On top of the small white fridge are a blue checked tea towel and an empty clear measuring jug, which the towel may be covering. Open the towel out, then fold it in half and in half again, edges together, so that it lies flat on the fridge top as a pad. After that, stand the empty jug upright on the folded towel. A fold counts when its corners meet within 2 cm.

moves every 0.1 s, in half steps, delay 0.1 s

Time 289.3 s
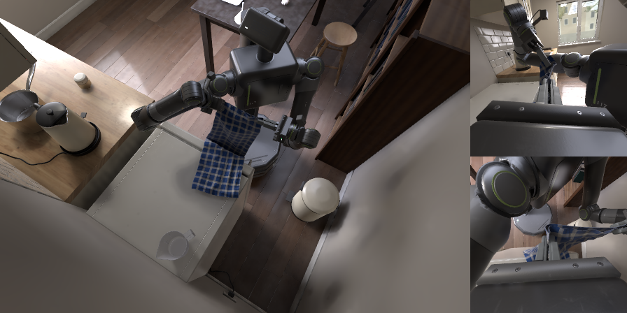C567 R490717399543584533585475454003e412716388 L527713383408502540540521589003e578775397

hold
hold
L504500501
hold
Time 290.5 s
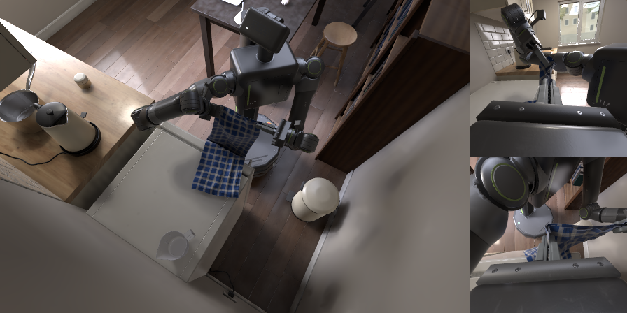C567 R489718394546579540584476451003e410719391 L526715379409502541540515590003e578775396

R484508461528506486500 L489508464517496495500
R482510457526508486500 L490510462517494495500
R481514453524510486500 L488512458515490496500
R481514451524510486500 L487512455515488496500
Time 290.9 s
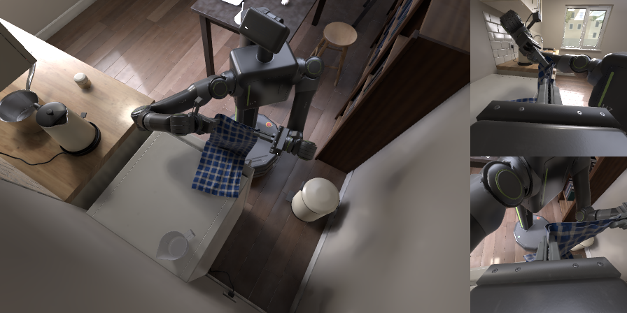C567 R486720386555566551579477443003e408724394 L524717371407501538538503593003e578774396

R481516451523514485500 L487514455515490494500
R481516453523516485500 L488516458517490495500
R483516455521516485500 L488516462517492495500
R484518457521518485500 L488518462517492493500
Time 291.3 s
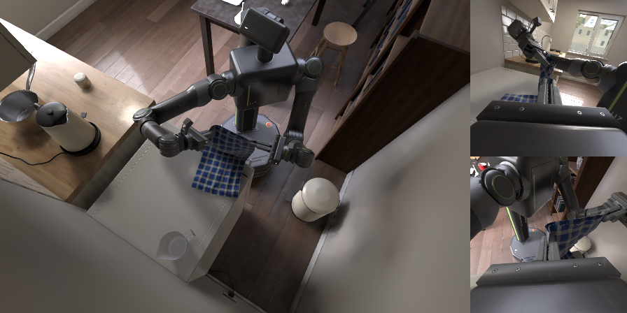C567 R481724373570547555568480430003e407733396 L520721360405500530530489595003e579772395

R484520457522518487500 L488520460515490492500
R484522457524516490500 L488522458515488492500
R486524459524516491500 L486526457515490492500
R486526461523520493500 L486526459517490493500
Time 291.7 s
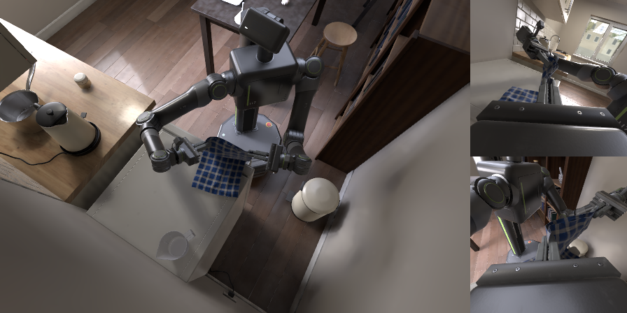C567 R477729363580530552557488419003e408741397 L517726350403503524522475594003e579771393

R487524464518524499500 L488526462517492493500
R487524466516526504500 L489526466517492493500
R489526468517526505500 L489528466515490492500
R490526470520524503500 L489528468513490492500
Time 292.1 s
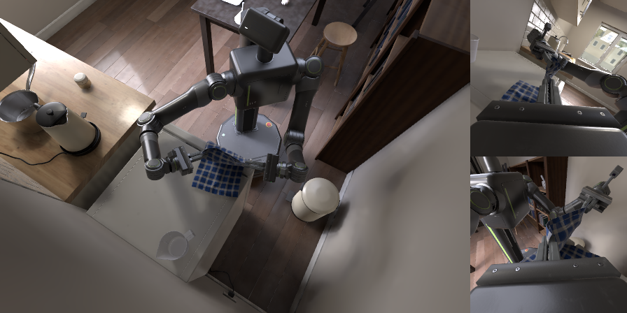C567 R475734355588524541543499410003e407743399 L514732342402505519516463592003e579769392

R490526472520524501500 L490528470512490490500
R491526476520524499500 L492528472511492492500
R491526478521522497500 L491528476515494492500
R491526478523522497500 L493528477517496493500
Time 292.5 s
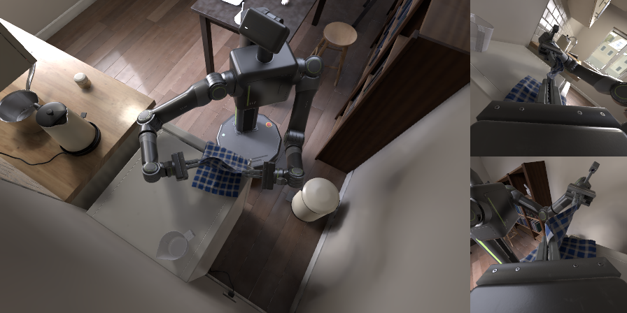C567 R472740348594519528526514404003e406745403 L511739335401510513507454588003e579767392

R491528478522522499500 L493530477519498493500
R493528481520522501500 L493530479519498493500
R494524485518518501500 L495526481517498493500
R494518489516516500500 L496520485513498492500
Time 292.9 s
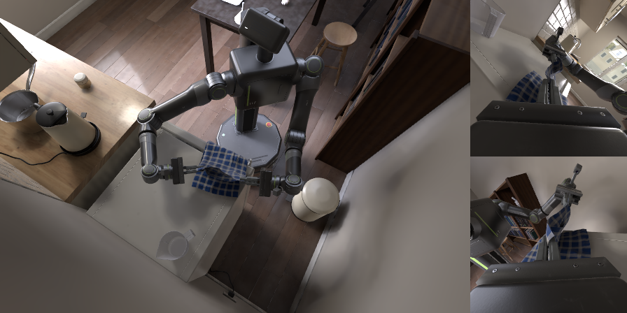C567 R470748343598514514509532406003e404748407 L509746329402514514503440580003e579763389

R495514491514512502500 L498516490509496493500
R499508496508508501500 L499510496507496495500
R500504500 L500504500
hold
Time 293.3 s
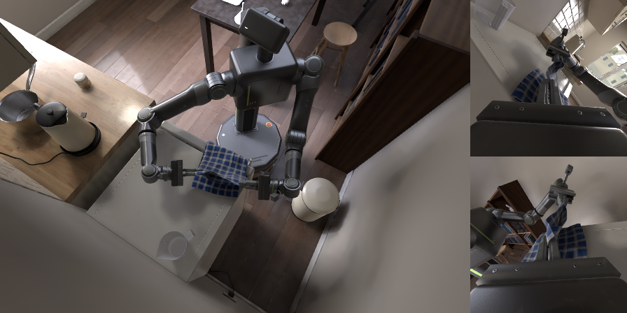C567 R469750341599513509503538408003e404748409 L509749327402516513499435576003e579762388

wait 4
L502496500
L500496498
hold
hold
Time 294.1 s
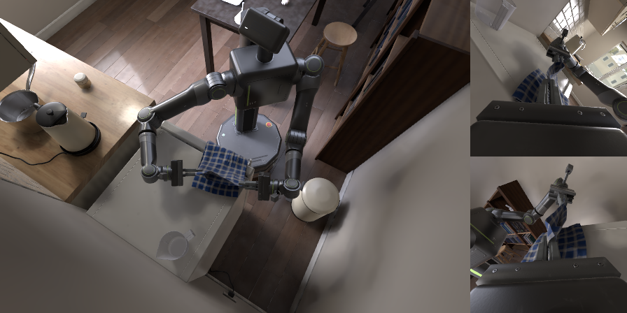C567 R469750341599513509503538408003e404748409 L508749326402517513499435576003e579760388

hold
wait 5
R503494507494494497500 L503494507498500502500
R505490509489488494500 L505490509495502503500
R506488513483484493500 L506488511493502505500
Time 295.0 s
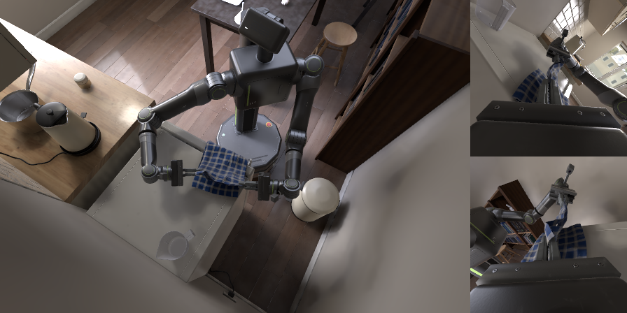C567 R469750341599512512507535407003e405750407 L508748326402516513500436577003e579761388

R508486515481482495500 L508486513491502505500
R511482520480476497500 L507482517491502505500
R512480524480472499500 L509480520493502503500
R514478526480472501500 L513480522496502501500
